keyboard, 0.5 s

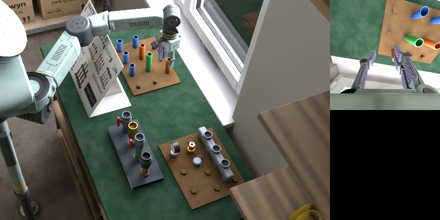R 135 1533 1445, 1 100 -1, -58 1 82, 47. Base. Camera 2431, 7 79 61, 100 -8 0

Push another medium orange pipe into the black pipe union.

> d14 f15 w57 q2 j1
